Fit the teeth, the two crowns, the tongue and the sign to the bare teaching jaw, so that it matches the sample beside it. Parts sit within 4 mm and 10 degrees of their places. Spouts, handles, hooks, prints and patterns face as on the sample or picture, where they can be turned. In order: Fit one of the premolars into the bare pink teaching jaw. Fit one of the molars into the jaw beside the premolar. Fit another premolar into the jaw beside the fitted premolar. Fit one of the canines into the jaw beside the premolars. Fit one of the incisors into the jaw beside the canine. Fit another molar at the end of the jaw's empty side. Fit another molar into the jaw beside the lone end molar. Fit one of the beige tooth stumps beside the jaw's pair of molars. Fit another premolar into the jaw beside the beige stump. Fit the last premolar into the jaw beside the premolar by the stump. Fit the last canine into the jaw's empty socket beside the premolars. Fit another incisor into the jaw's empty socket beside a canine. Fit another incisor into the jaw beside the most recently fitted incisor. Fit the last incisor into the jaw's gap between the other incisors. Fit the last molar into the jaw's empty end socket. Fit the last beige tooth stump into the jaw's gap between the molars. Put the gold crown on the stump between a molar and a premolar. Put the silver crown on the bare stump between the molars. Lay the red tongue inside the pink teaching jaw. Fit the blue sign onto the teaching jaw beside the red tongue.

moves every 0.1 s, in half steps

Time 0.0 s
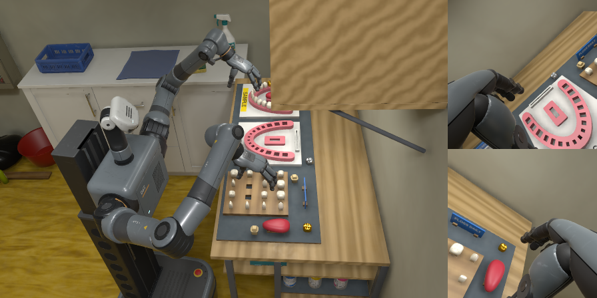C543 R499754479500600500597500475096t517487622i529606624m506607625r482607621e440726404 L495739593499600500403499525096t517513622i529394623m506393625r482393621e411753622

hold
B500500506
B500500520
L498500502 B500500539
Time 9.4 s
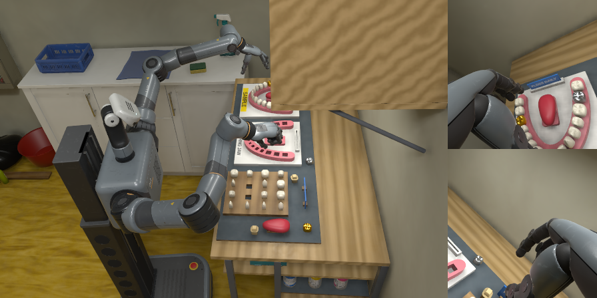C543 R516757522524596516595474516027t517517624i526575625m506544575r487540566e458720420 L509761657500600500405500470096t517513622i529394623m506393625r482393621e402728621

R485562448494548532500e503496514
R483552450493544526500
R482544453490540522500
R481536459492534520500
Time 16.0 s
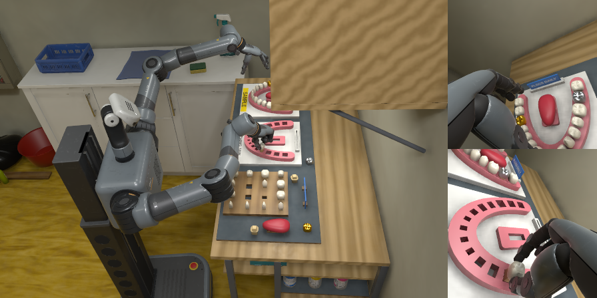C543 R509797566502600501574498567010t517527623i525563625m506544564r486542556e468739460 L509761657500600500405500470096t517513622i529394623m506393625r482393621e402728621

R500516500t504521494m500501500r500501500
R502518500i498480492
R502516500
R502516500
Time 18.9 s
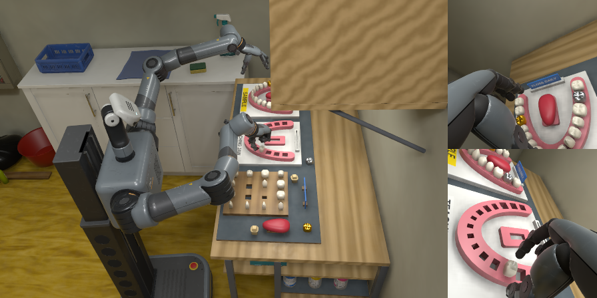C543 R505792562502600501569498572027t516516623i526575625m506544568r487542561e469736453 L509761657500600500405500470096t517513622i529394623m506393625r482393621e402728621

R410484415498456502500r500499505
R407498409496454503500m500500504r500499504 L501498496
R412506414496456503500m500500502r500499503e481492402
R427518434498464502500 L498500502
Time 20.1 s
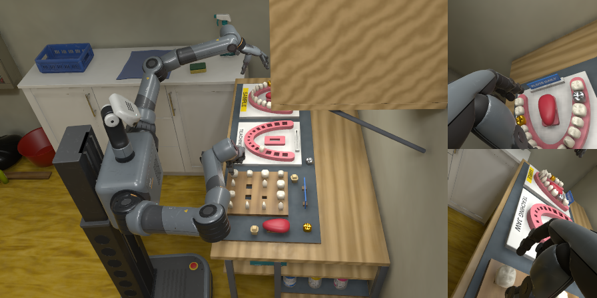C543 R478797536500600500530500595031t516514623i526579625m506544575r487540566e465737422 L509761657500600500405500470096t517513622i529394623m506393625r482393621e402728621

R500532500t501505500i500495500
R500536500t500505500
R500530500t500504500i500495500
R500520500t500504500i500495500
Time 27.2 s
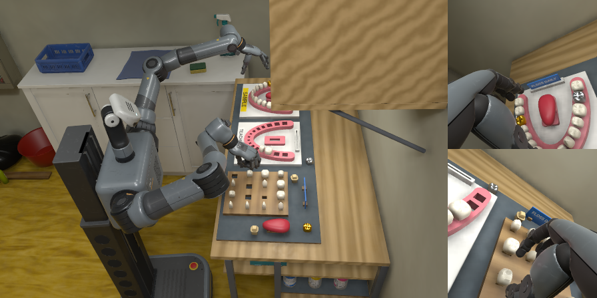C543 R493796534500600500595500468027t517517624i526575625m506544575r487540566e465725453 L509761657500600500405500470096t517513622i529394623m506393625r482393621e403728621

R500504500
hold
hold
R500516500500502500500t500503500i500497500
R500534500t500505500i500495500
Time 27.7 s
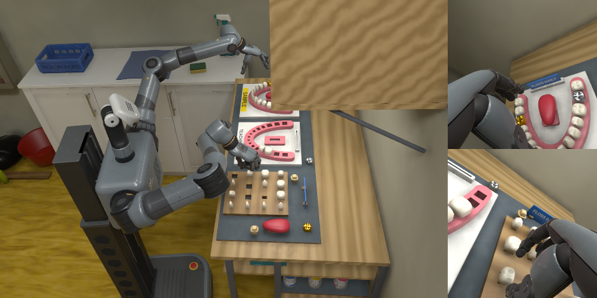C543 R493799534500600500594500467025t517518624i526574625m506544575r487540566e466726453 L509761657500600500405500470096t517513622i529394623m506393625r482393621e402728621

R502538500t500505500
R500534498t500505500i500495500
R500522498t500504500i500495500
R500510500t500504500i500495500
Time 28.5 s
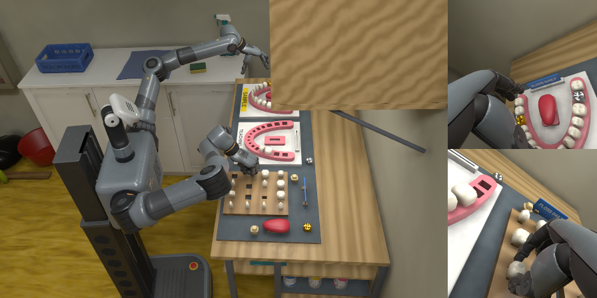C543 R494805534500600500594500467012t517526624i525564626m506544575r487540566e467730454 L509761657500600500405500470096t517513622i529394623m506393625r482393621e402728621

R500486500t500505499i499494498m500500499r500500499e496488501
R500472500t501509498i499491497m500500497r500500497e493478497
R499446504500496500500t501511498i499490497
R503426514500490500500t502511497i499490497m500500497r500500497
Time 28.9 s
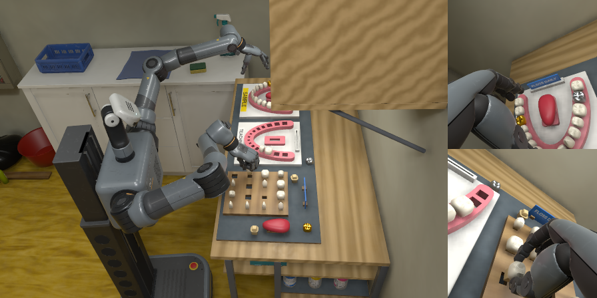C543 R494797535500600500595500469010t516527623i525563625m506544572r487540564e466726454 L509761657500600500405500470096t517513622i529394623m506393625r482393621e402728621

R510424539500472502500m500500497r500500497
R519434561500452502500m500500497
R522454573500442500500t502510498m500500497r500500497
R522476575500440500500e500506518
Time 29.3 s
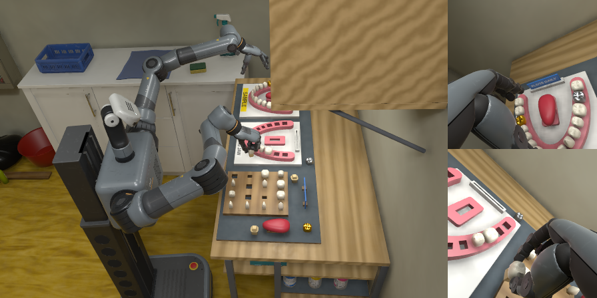C543 R497784548499600499600501504010t516527623i525563625m506544568r487540560e464723455 L509761657500600500405500470096t517513622i529394623m506393625r482393621e402728621

R522490577500440500500m500500497r500501497e501512524
R524496575502442500500e503520526
R522508573502444500500
R520518565502448500500m500500497r500501499
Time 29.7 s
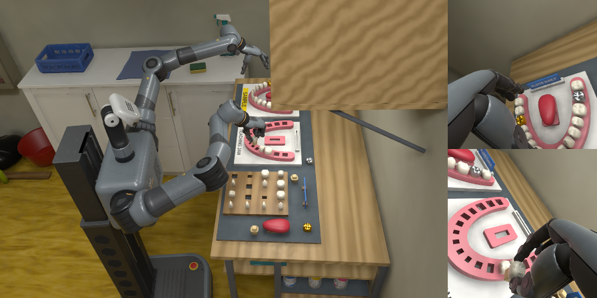C543 R502784563500600499591501542010t516527623i525563625m506544566r487541558e465727461 L509761657500600500405500470096t517513622i529394623m506393625r482393621e402728621

R514538546502464500500
R507550525502480500500
R502546510502490500500t503510498i499489497m500501499r500501499
R500528502
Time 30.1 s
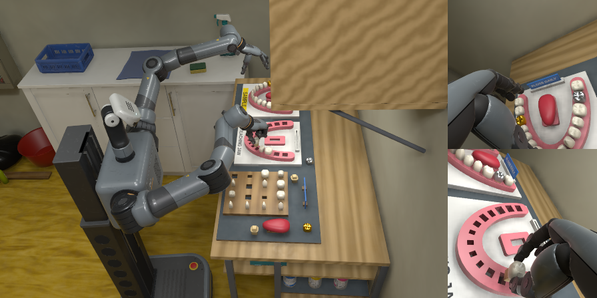C543 R504793570500600500581500558010t516527623i525563625m506545563r487542557e466734465 L509761657500600500405500470096t517513622i529394623m506393625r482393621e402728621

R498514498
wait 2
R500500500
hold
R502504500500502498500
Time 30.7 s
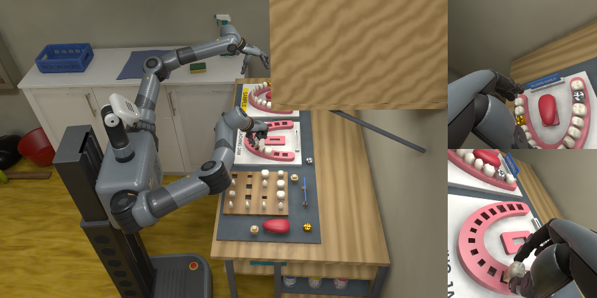C543 R504794570500600500581500558011t517527624i525563625m506545563r486543556e466735465 L509761657500600500405500470096t517513622i529394623m506393625r482393621e402728621

R502508500500504498500
R502510500e499498504
R502512500
R500512500502500498500
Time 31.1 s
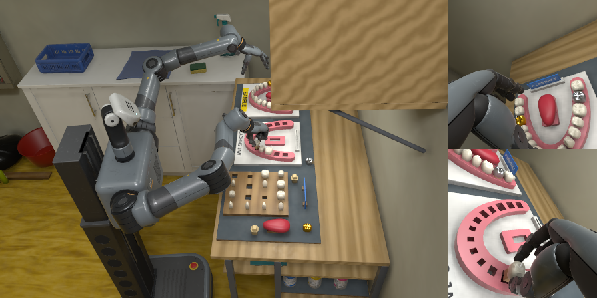C543 R504796570501600500582500557011t517527624i525563625m506545563r486543556e466735466 L509761657500600500405500470096t517513622i529394623m506393625r482393621e402728621

R500510500
R500504498500500500500
hold
hold
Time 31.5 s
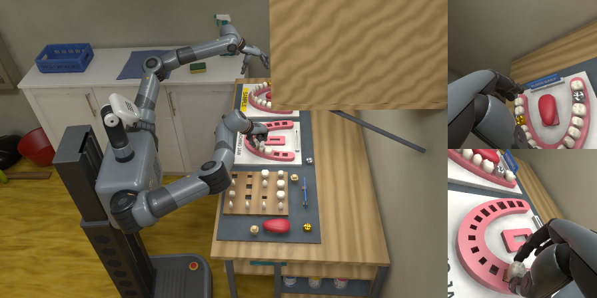C543 R504797570502600500582499557011t517527624i525563625m506545563r486543556e466736465 L509761657500600500405500470096t517513622i529394623m506393625r482393621e402728621

R500512500t502513497i499488496
R500522500t502515496i499486495
R500526500500502500500t503516496
R502528500
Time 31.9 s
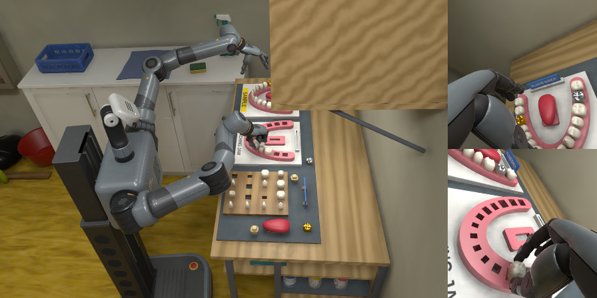C543 R504800570502600501583498556010t516527623i525562625m506545563r486543556e467737466 L509761657500600500405500470096t517513622i529394623m506393625r482393621e402728621

R502528500
R502524500
hold
hold
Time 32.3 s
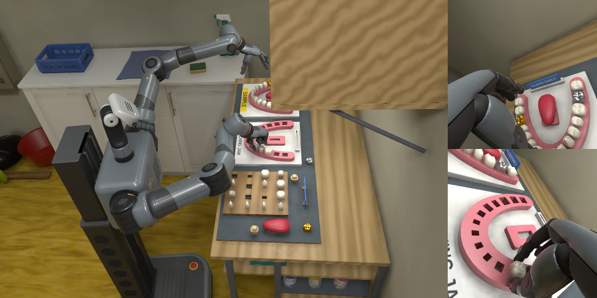C543 R504802570502600501583498556010t516527623i525562625m506545563r486543556e467738466 L509761657501600500405500470096t517513622i529394623m506393625r482393621e402728621

R502508500
R502500500
R502500500
hold
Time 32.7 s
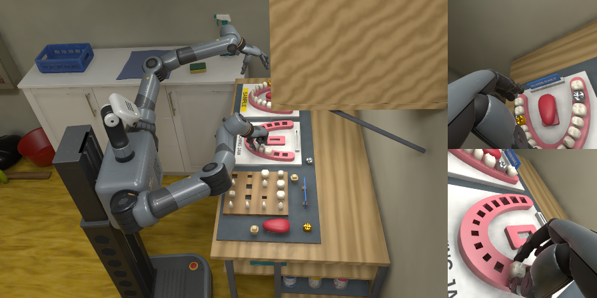C543 R504802570501600500583499556010t516527623i525562625m506545563r486543556e467738466 L509761657500600500405500470096t517513622i529394623m506393625r482393621e402728621

hold
R500500500t502508498i500493498
Rt499500500i500499500
R502498500t500499500i500501500
R502494500t500498500i500501500
R500484498t500498500i500502500
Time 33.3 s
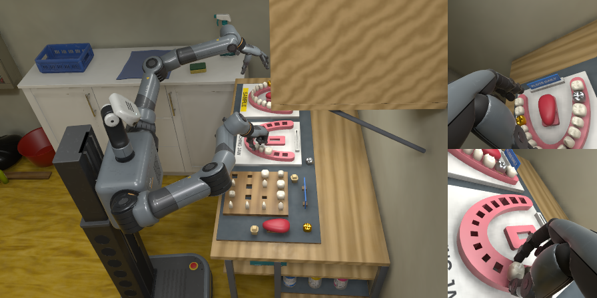C543 R504801570501600500583499556014t516524624i525564625m506545563r486543556e467738466 L509761657500600500405500470096t517513622i529394623m506393625r482393621e402728621

R501470496500502500500t500498500i500503500e497482496
R503454477500508500500t501494500i501508500m500499504r500499504e498470482
R508444449500518500500t501496500m500498507r500498506e500462461
R517460415500530500500m500499508r500498508e503466438
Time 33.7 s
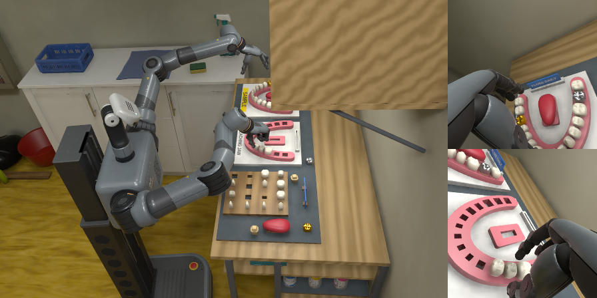C543 R505792564502600500587499550020t516520624i526570625m506544567r487541560e467732461 L509761657500600500405500470096t517513622i529394623m506393625r482393621e402728621

R525480386500538502500i500502500m500500507e504472422
R528494371500542502500i500501500m500501505r500500504e501478416
R526500370498544502500e497486417
R524502372498544502500e492488422
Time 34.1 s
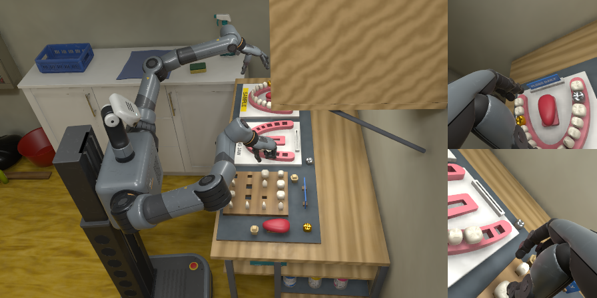C543 R512789535501600500598499517022t517520624i526572625m506544574r487540566e467727443 L510761657500600500405500470096t517513622i529394623m506393625r482393621e403728621

R526502374498544500500m500500501r500500501e488490425
R526502374498544500500e485494428
R526502374498544502500e481496430
R525504376498542502500e479496437
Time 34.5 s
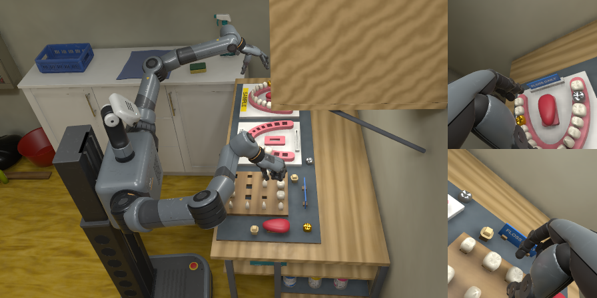C543 R518790507500600500599500484022t517520624i526572625m506544575r487540567e463726426 L509761657500600500405500470096t517513622i529394623m506393625r482393621e402728621

R523508387500540500500e478496445
R518520410500532500500
R511530438498522500500
R507530468498512500500
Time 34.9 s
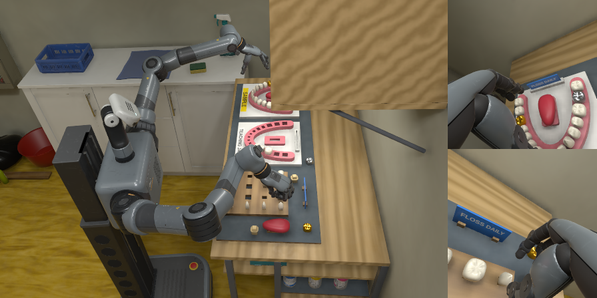C543 R521794490500600500593500464022t517520624i526572625m506544575r487540567e460727416 L509761657500600500405500470096t517513622i529394623m506393625r482393621e402728621

R504524489
R502512498
R498504500
hold
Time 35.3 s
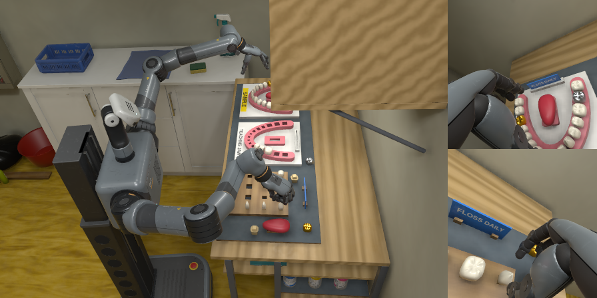C543 R521797489500600500593500463022t517520624i526572625m506544575r487540567e460728416 L509761657500600500405500470096t517513622i529394623m506393625r482393621e402728621

hold
R500516500t501503500i500497500
R498532498t500505500i499495500
R498536498t500505500
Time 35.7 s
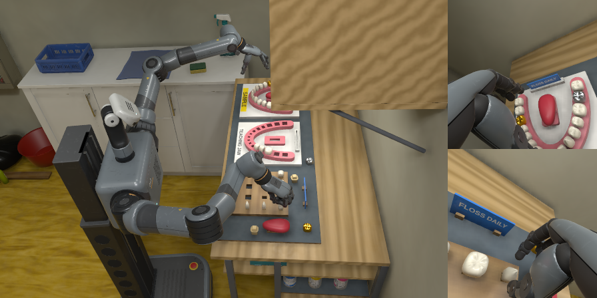C543 R521801489500600500593500463017t517523624i526569625m506544575r487540567e461730416 L509761657500600500405500470096t517513622i529394623m506393625r482393621e402728621

R500532500t500505500i500495500
R500520500t500504500i499495500
R500510500t500504500i499495500
Rt500504500i500494500
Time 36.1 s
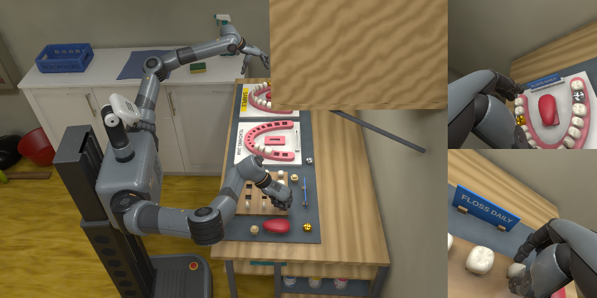C543 R521805489500600500593500463010t517528624i525563625m506544575r487540567e462732416 L509761657500600500405500470096t517513622i529394623m506393625r482393621e402728621

R500500498t500504500i500494500
Rt500502500i500496500
R500498500t501503499i500496498
R500486500t501508498i499493497m500500497r500500497
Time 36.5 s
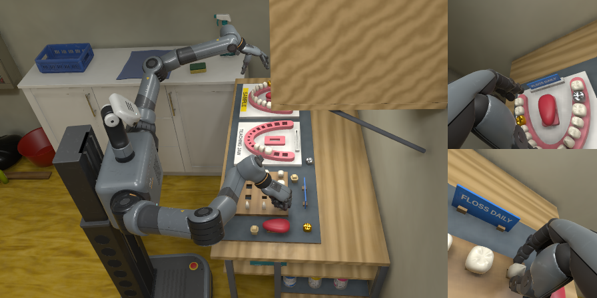C543 R521805489500600500593500463008t517528624i525561625m506544575r487540567e462732416 L509761657500600500405500470096t517513622i529394623m506393625r482393621e402728621

R498468502t501511497i499490496e494480499
R496440509500496500500m500500497r500500497e490468502
R493420524500494500500t501511497i499490497m500500497r500500497e489462508
R484420561500486500500t502510498m500500497r500500497
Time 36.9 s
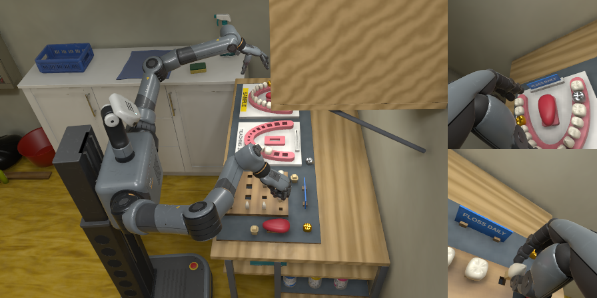C543 R521793491500600500594500465006t516530623i525560625m506544571r487540563e460726417 L509761657500600500405500470096t517513622i529394623m506393625r482393621e402728621

R476436597500476502500m500500497r500500497
R472462618498470500500e518484568
R470484627500468500500t503510497m500500497r500500497e520494577
R468492629500468500500e517498582
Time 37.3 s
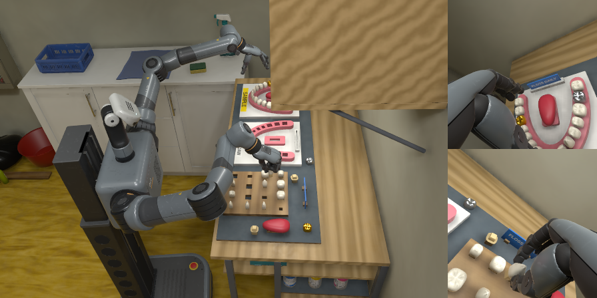C543 R514784516500600499599500486006t516530623i525560625m506544568r487541560e463723431 L509761657500600500405500470096t517513622i529394623m506393625r482393621e402728621

R468492629500466500500e512500585
R468490629502466500500i499489496m500500497r500501498e508504586
R468492629502468500500e503508589
R468492629502468500500e497510593
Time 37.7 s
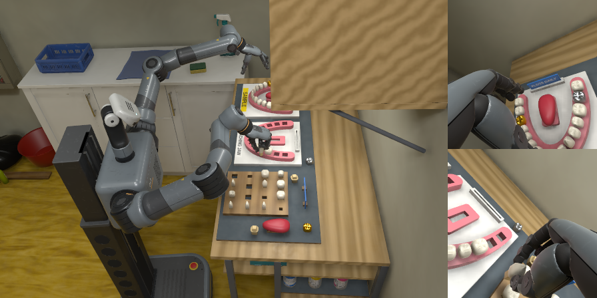C543 R507782544500600499599500511006t516530623i525560625m506544564r487541557e465723451 L509761657500600500405500470096t517513622i529394623m506393625r482393621e402728621

R468494629502468500500m500501499r500502499e491516592
R472504620502470500500e486520589
R475520605502472500500e484526579
R485544564502482498500
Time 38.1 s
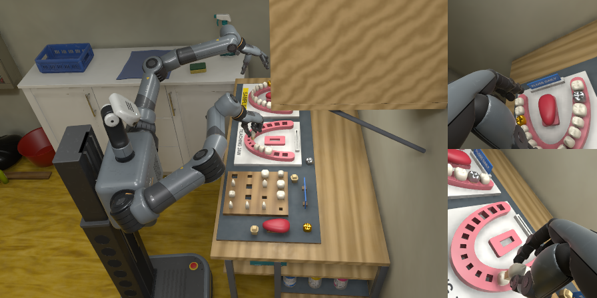C543 R499785573499600499594501535007t516530623i525560625m506545563r486543556e462728471 L509761657500600500405500470096t517513622i529394623m506393625r482393621e402728621

R495560524
R502550502
R503530495 L501498496
R501514496
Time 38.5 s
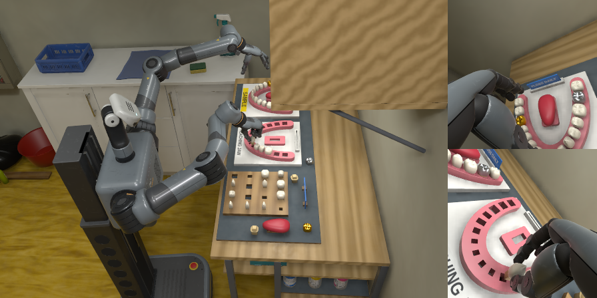C543 R500794574500600499593500536007t516530623i525560625m506545563r486543556e463733474 L510761657500600500405500470096t517513622i529394623m506393625r482393621e402728621

R500504500
hold
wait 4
R500498498
hold
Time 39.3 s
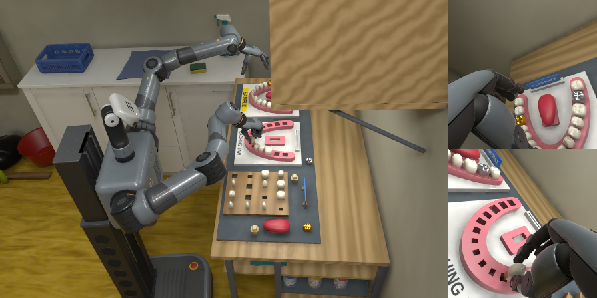C543 R500794574500600500593500536007t516530623i525560625m506545563r486543556e463733474 L509761657500600500405500470096t517513622i529394623m506393625r482393621e402728621

Rt504510498
hold
hold
R500504500500502500500
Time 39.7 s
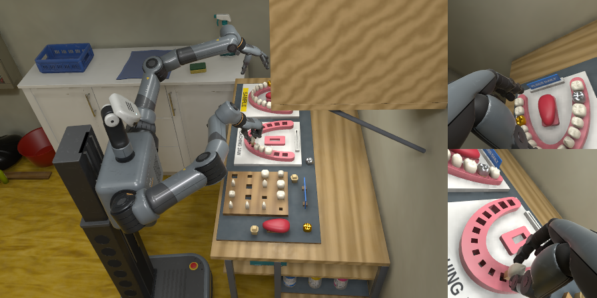C543 R500794574500600500593500536007t517529624i525560625m506545563r486543556e463733474 L509761657500600500405500470096t517513622i529394623m506393625r482393621e402728621

R502508500502506498500
R502512500
R500514500500502500500
R500512500
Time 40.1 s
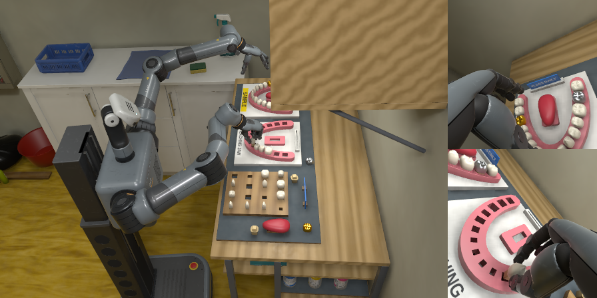C543 R500797574501600500594499533007t517529624i525560625m506545563r486543556e463734474 L509761657500600500405500470096t517513622i529394623m506393625r482393621e402728621

R500510500
R500506500
hold
R500504500
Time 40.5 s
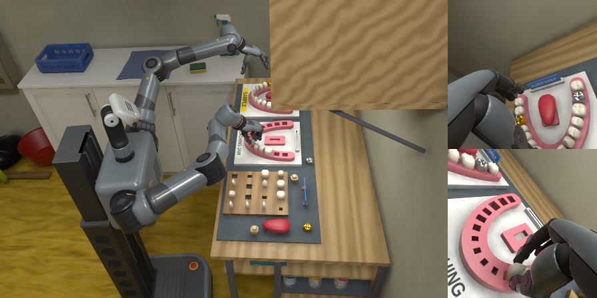C543 R500798574501600500594499533007t517529624i525560625m506545563r486543556e463735475 L509761657500600500405500470096t517513622i529394623m506393625r482393621e402728621

L500500502
R500504500t501513496i499489496
R500512500t502515496i499486495
R500522500
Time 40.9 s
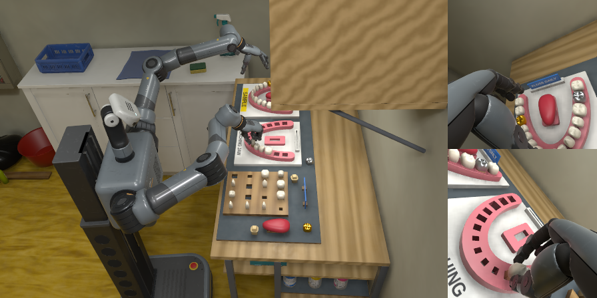C543 R500798574501600500594499533006t516530623i525560625m506545563r486543556e463736475 L509761657500600500405500470096t517513622i529394623m506393625r482393621e402728621

R502526498500502500500t503515496e499502504
R502528498e499504504
R500524500
R502520500
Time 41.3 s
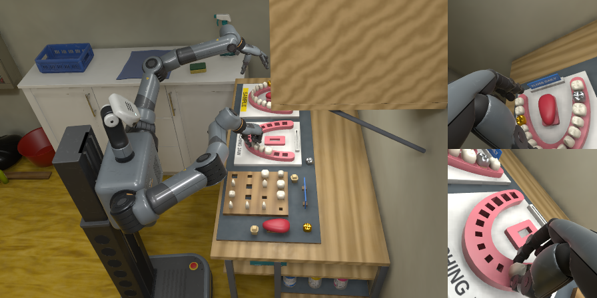C543 R500802574501600501595498532006t516530623i525560625m506545563r486543556e463736475 L509761657500600500405500470096t517513622i529394623m506393625r482393621e402728621

R502520498
R502518498
R502510498
R502502498
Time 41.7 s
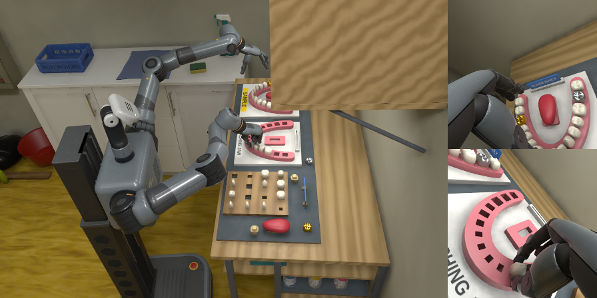C543 R500802574501600501595498532006t516530623i525560625m506545563r486543556e463737475 L509761657500600500405500470096t517513622i529394623m506393625r482393621e402728621

R502502498
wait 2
R502502498t502508498i500493498
R502500498t500499500i500499500
Ri500501500
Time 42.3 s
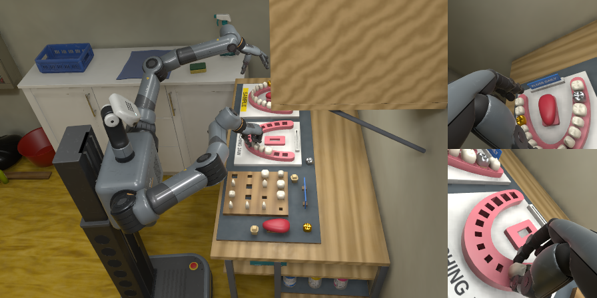C543 R500802574501600500595499532007t516529623i525560625m506545563r486543556e463736475 L509761657500600500405500470096t517513622i529394623m506393625r482393621e403728621

R502496498t500498500i500501500
R500484498t500498500i500502500
R497468496500502500500t500498500i500503500
R490446482500508500500t501494500i501508500m500499504r500498504
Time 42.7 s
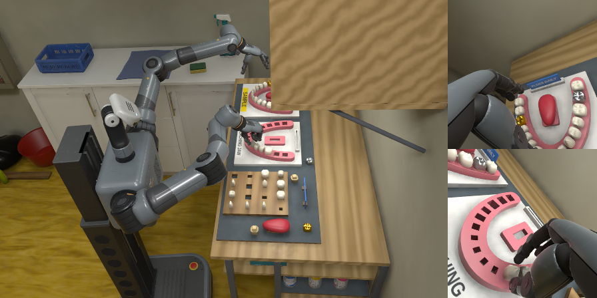C543 R499797573501600500595499531012t516526623i525563625m506545564r486543556e463735474 L510761657500600500405500470096t517513622i529394623m506393625r482393621e403728621

R481434459500516500500t501495500m500500506r500497506
R465452422500532500500m500500506r500498507e505452446
R448480388498546502500m500500506r500499506e506454429
R442498371498550502500i500501500m500499505r500500505e505462425
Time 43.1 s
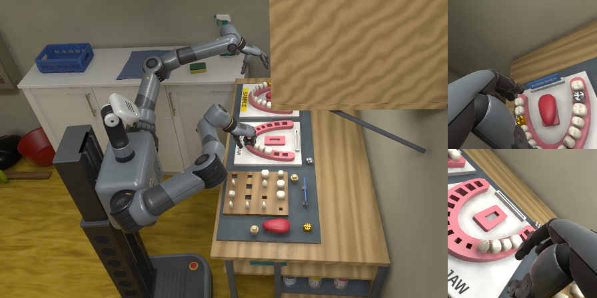C543 R492789558501600500600499510019t517522623i526570625m506545570r487540563e464725463 L509761657500600500405500470096t517513622i529394623m506393625r482393621e403728621

R442504369498552502500m500499504e501470426 L500500498
R443508375498552502500e498478433
R447512384498548500500e498486441
R458524407498538500500m500500501e501496455
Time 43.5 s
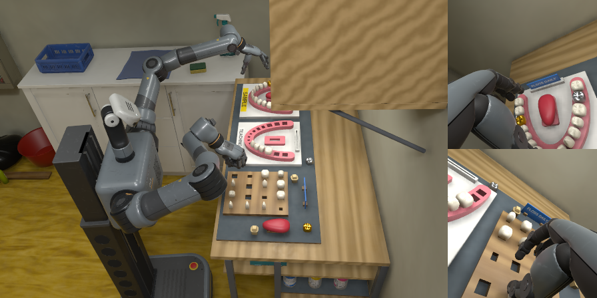C543 R481790530501600501596499473019t517522623i526570625m506544574r487540566e464720447 L509761657500600500405500470096t517513622i529394623m506393625r482393621e403728621

R470534435498526502500e502504473
R484536464496514503500
R495528487
R498516498
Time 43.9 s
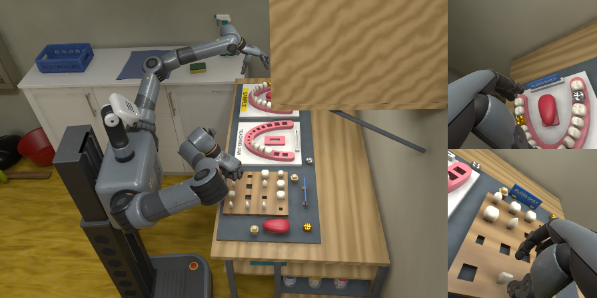C543 R476797521500600500592500461019t517522623i526570625m506544575r487540566e465722444 L509761657500600500405500470096t517513622i529394623m506393625r482393621e402728621

hold
R500500500500502500500
R500500498
hold
R500500500
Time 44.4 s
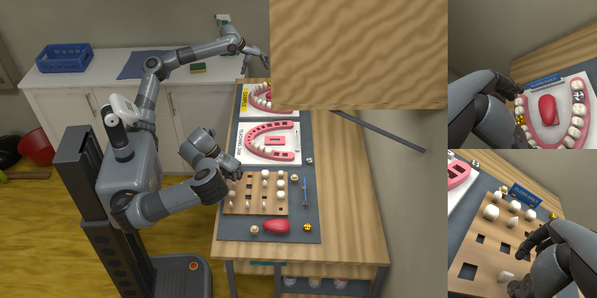C543 R476797521500600500592500460019t517522623i526570625m506544575r487540566e465722444 L509761657500600500405500470096t517513622i529394623m506393625r482393621e402728621

Re509524494
R500500500e518550488
Re520560488
Re517558492
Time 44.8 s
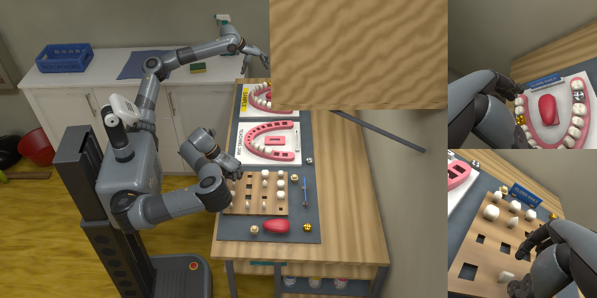C543 R476797521500600500592500460019t517522623i526570625m506544575r487540566e468731442 L509761657500600500405500470096t517513622i529394623m506393625r482393621e402728621

R500508500t500504500i500495500e512548498
R498522500t500505500e504516501
R498532500i500494500e498488509
R498534500t500504500i500494500e495476513
